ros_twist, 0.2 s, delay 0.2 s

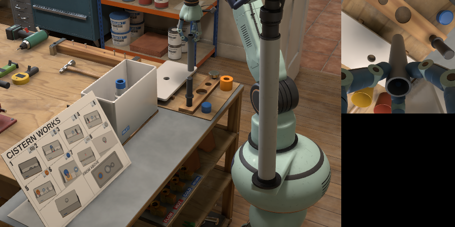R 450 -331 277, 0 -1 -100, -12 99 -1, 20, tips 0 -17 145, 15 10 145, -16 10 145. Base. Camera -378 1398 1162, 39 -74 -55, -88 -47 -1

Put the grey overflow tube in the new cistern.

twist: {linear: {x: 0.086, y: 0.175, z: 0.128}, angular: {x: 0.00, y: 0.02, z: 0.07}}
gripper: {position: 0.035}
thumb: {thumb_x: 0.000, thumb_y: 0.000, thumb_z: 0.000}
index: {index_x: 0.000, index_y: 0.000, index_z: 0.000}
middle: {middle_x: 0.000, middle_y: 0.000, middle_z: 0.000}
cmd_vel: {linear: {x: 0.000, y: 0.000}, angular: {z: 0.00}}
